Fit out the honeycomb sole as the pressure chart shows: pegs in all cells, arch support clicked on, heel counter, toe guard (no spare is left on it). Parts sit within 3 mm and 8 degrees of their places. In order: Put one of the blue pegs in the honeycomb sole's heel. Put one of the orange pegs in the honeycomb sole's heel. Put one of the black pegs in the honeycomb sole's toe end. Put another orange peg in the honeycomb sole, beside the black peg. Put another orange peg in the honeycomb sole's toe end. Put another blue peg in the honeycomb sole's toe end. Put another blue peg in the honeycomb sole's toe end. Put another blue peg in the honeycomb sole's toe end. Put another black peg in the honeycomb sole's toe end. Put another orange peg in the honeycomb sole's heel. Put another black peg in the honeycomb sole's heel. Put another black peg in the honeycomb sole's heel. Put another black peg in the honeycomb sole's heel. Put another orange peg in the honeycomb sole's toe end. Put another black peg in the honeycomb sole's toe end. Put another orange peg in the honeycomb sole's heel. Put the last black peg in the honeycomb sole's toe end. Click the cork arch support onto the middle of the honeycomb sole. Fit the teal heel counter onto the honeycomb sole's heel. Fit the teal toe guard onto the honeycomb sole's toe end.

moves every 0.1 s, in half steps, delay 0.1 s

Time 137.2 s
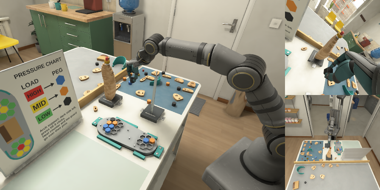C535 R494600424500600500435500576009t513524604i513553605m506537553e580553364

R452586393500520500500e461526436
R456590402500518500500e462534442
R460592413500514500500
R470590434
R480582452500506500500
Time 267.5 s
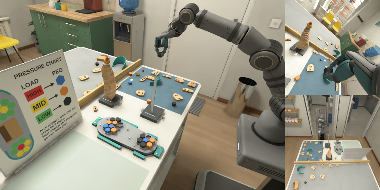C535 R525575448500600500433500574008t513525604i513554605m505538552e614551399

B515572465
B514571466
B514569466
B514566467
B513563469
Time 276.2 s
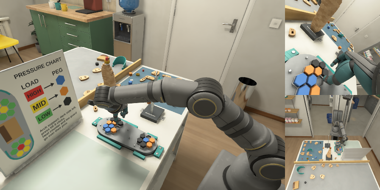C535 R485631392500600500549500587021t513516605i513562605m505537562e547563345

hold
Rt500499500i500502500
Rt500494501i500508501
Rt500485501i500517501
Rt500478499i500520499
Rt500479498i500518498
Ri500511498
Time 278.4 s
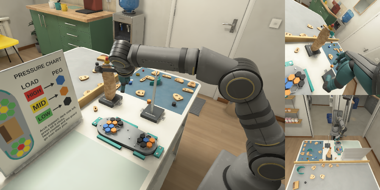C535 R490592399500600501507499600023t513515591i513564591m505537562e564546344

R568438601502446500500t500499500i500499500m500500501
R569440604502446500500t500499500i500502501
R569442604502446500500
R571442606504448501500t500501500
R571442606503448503500
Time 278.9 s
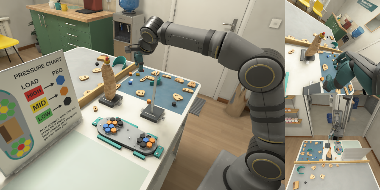C535 R502580418500600502471498596022t513515590i514562591m505537562e576541347

R569442604503452503500
R563448596502462502500
R555454584502474500500
R543464565
R533474546
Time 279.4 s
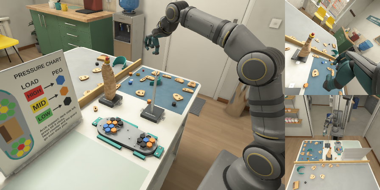C535 R515569437498600502445497583021t513516590i514563591m505537562e580543356

R519486527
R509494514500498500500
hold
hold
hold
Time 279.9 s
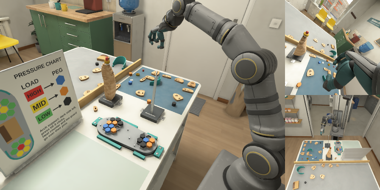C535 R519566443498600503442496582021t513516590i514563591m505537562e580546361

hold
B498498505
B493493519
B487485537
B483479551
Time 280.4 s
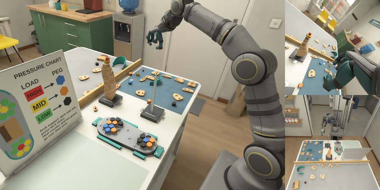C535 R516566439498600503439497579021t513516590i514563591m505537562e580546360

B481476557
B482478554
B485482543
B491490525
hold
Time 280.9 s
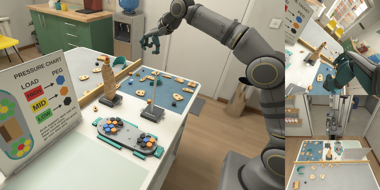C535 R511566424497600502426496567021t513516590i514563591m505537562e587546357

hold
hold
hold
hold
hold
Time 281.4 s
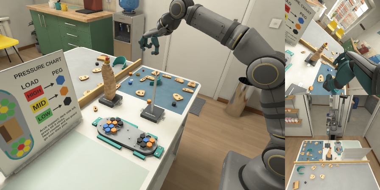C535 R511566423497600502426496567021t513516590i514563591m505537562e588546357

R504518511500498500500
R509538523500496500500
R516572538500488500500
R522600550500478500500
R526622557502468502500
R526636559502462502500
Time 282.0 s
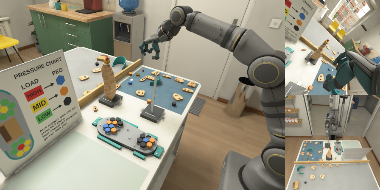C535 R512575428497600502422497563021t513516590i514563591m505537562e590546359

R525642553501460504500
R522646548502460502500
R519648543501460504500
R516648538502458502500
R513646532501460504500
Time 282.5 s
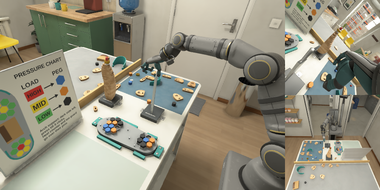C535 R517602438496600502409495540021t513516590i514563591m505537562e593551369

R511642525501462504500
R509628516502470502500
R506610512502478502500
R503584505
R502560502
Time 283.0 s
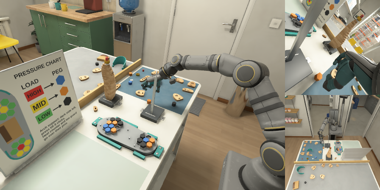C535 R519629443494600501402493518021t513516590i514563591m505537562e595563381

R502536500
hold
hold
hold
hold
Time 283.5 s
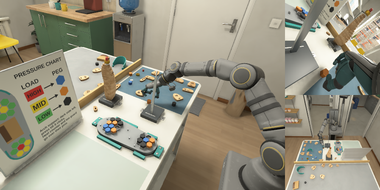C535 R519637443493600501401493515021t513516590i514563591m505537562e595566384

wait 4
R498512500
R496526499500498500500
R496534499
R498534500t500503500i500497500
R498528500t501508500i501492500
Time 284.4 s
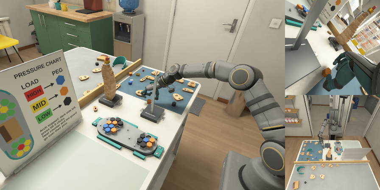C535 R519640443493600501401493515021t513516590i514563591m505537562e595568385

R500520498t501506500i500497500
Rt500502499i500498499m500500499
R500506500t500500501i500497500m500500501
Rt500501500i500495500
Rt500502501m500500501
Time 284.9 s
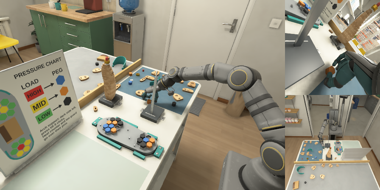C535 R519644443493600501401493515012t514522590i514556591m505537562e595569386

Rt500504500i500496500
Rt500499500i500499500
Rt500502499i500498499m500500499
Rt501504498i501495498m500500497
Rt501506497i501495497
Rm500500497
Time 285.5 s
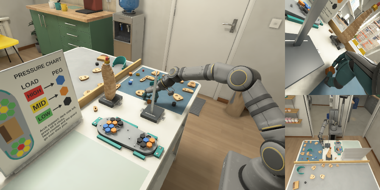C535 R519644443493600501401493515009t514523590i515553591m505537561e595570386

Rt500506498i501494498m500500497
hold
R500500498i501493498m500500497
hold
hold
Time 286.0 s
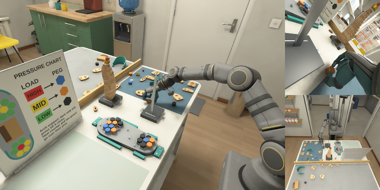C535 R519644443493600501401493515009t514524591i515553592m505537557e595570386

Rm500500498
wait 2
R498480500m500501498
R498454500
R498414500500498500500
R500382500
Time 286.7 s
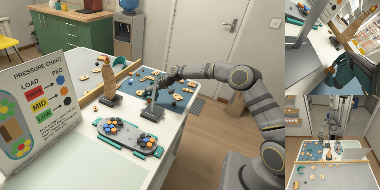C535 R518640443493600501401493515009t514524591i515553592m505538553e595568385

R500358500500494500500
R500348500500492500500
R500344498498488500500
R500344492498488500500
R499346479500488500500
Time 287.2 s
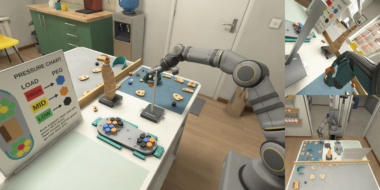C535 R518613443493600501401493510009t514524591i515553592m505538553e595561380

R496350462500488500500
R491360439500488500500
R489368420500488500500
R486380405498488500500
R485390400498488500500
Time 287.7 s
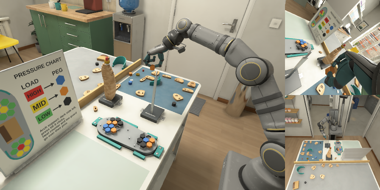C535 R517585433493600501400493502009t514524591i515553592m505538553e593556375

R486406407
R487420419500494500500
R491440439
R494458456
R495474474
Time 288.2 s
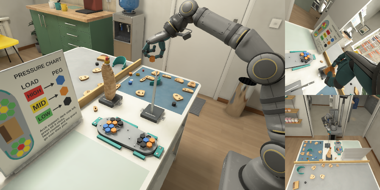C535 R514568417493600500400493497009t514524591i515553592m505538553e594549366

hold
R499494496
hold
hold
hold
B500504500
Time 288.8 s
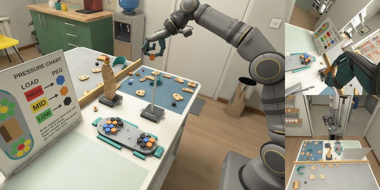C535 R514566414493600500400493497009t514524591i515553592m505538553e594547365

B500516499
B500529498
B500536498
B500530498
B500516499
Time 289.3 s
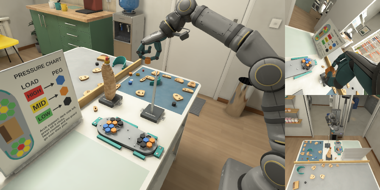C535 R508566404493600500400493497009t514524591i515553592m505538553e589547356

hold
hold
hold
hold
hold
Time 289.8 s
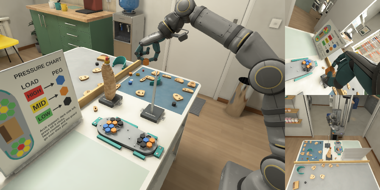C535 R508566403493600500400493498009t514524591i515553592m505538553e587547352

hold
R502516492
R504538480
R510570463
R515598450
R520620439
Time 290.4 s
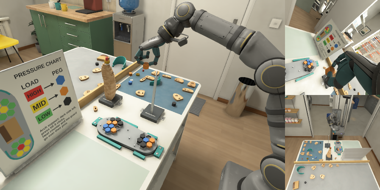C535 R508571400492600500400492498009t514524591i515553592m505538553e590545349

R521630435
R523636433
R524638431
R524638431
R523636433
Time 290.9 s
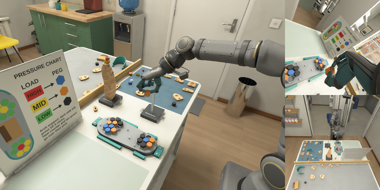C535 R512595388492600500400492497009t514524591i515553592m505538553e597538338

R519636441
R518632449
R513622462
R510604474
R505580485
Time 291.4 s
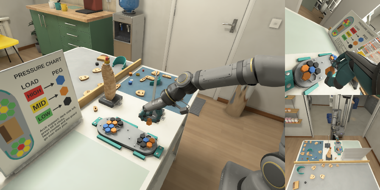C535 R515621377492600500400492497009t514524591i515553592m505538553e597538337

R504558493
R501534496
hold
R500506500
hold
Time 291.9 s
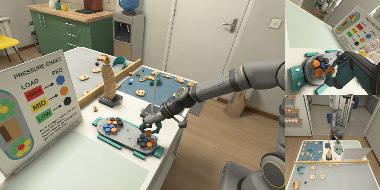C535 R516633375493600500400493498009t514524591i515553592m505538553e596540343

hold
hold
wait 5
R499506504484498497500
R499512506473496494500
R500518508473498494500
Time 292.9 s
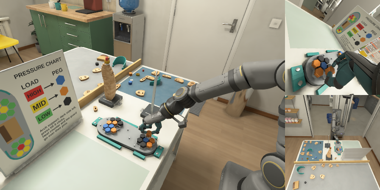C535 R516633375493600497400493497009t514524591i515553592m505538553e596540343

R501518506
R502514502
R500510500
R500508500
R500506502
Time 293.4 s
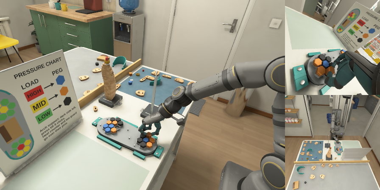C535 R516636375496599487400495497009t514524591i515553592m505538553e594543349

R500508500
hold
R500506500
hold
hold
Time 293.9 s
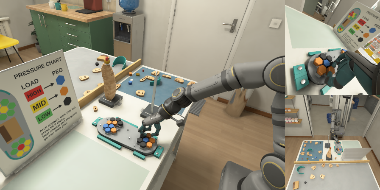C535 R516637375496599487400495497009t514524591i515553592m505538553e594544350

hold
Rt501504498i501495497
Rt500501499i500498499
Rt500499500i500501500
hold
Rt500497500i500502500
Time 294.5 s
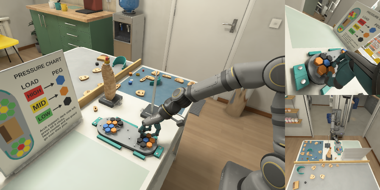C535 R516638375496599487400495497010t514523591i515554592m505538553e594544350

Rt499497500i499503500
Rt499494501i499508500m500500501
Rt499494500i499508499m500499505
Rt500496500i499508500m500498506
Ri500504499m500499506
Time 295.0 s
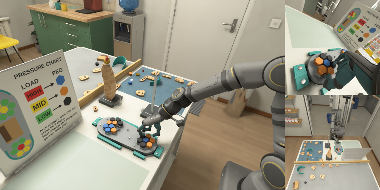C535 R516637375496599487400495497020t513516591i514562591m505537556e594544350

Ri500501500m500500505
Ri500499500
hold
Rm500500501
R500496500
R500488500506500499500
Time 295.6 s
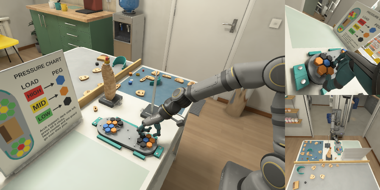C535 R516638375496599487400495497022t514515591i514563591m505536562e594544350

R500476498515500499500
R509462498520500500500
R515454497522500501500
R515462499
R510478500
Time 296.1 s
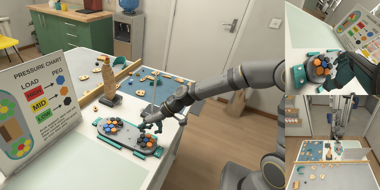C535 R517632375495600497400495497022t514515591i514563591m505536562e596541344

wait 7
R500498502
hold
hold
hold
R503482505
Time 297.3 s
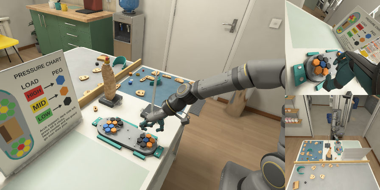C535 R518630375495600499400495497022t514515591i514563591m505536562e597539340

R510466512502502500500
R531452538502504500500
R553450563500508500500
R575462586500512500500
R588478600500514500500
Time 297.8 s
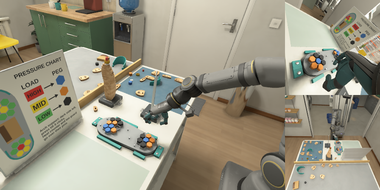C535 R523623381495600500400495499022t514515591i514563591m505536562e598538337

R595490607500516500500
R596496610500516502500
R594498613500516502500
R586500618500516502500
R575500623500518500500
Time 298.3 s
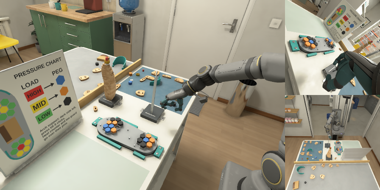C535 R541621402494600500401494510022t514515591i514563591m505536562e602539341

R563502631502518500500
R547504638502518500500e512544583
R533510638502518500500e507556588
R520528631502516500500
R512550613502514500500
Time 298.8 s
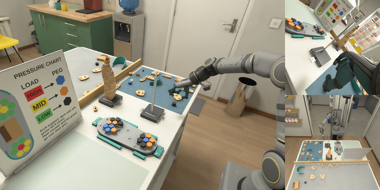C535 R552622427494600501402494521022t514515591i514563591m505536562e605545355

R506568583502512500500
R503574552
R500566527
R499550512
R499532504
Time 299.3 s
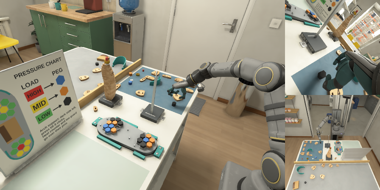C535 R553634441494600502404493527022t514515591i514563591m505536562e604557367

hold
R498506500
hold
hold
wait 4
R498512498500504500500
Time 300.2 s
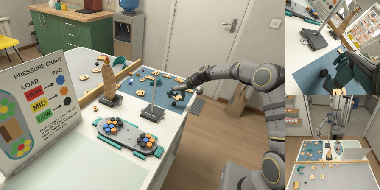C535 R553637441493600502404493527022t514515591i514563591m505536562e604559369

R498526498500508500500
R498534498
R500534498t500503499i500497500
R500528498t501509499i501492500
R500520500t501508500i501495500
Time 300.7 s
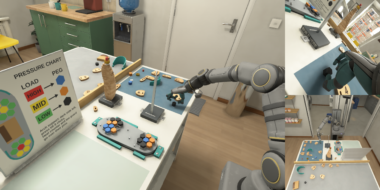C535 R553642441494600502405493530020t514517591i514562591m505536562e604559370

R500512500t500502499i500498499m500500499
Rt499497500i500498500m500500501
Rt500499500i501495500
Rt500502501i500496501m500500501
Rt501504500i501496500
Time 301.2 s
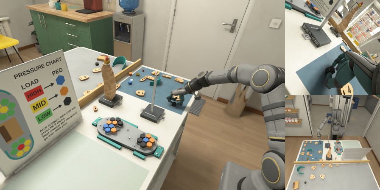C535 R553644441494600502405493530012t514521590i515555591m505536563e605560370

Rt500504500i500498500
Rt500501499i500498499
Rt500502498i500496498m500500498
Rt500505498i501494497m500500497
hold
R498496500t500506498i501493497m500500497
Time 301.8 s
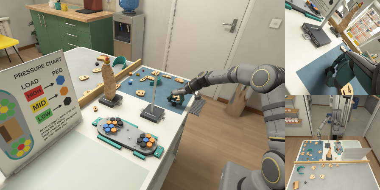C535 R553644441494600502405493530009t514523590i515553591m505536561e605560370

R498480500t501506498m500500497
R498456500
R499422494m500500497
R500394482500498500500
R499390449500494500500
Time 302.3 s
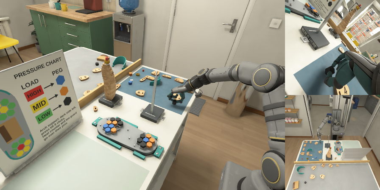C535 R553638441494600503405493530009t515523591i515553591m505536557e604558369

R498402416498492500500t500506497m500500498
R497434385498490500500
R491462365498488500500
R475484357498486500500m500501499
R458496359498484500500
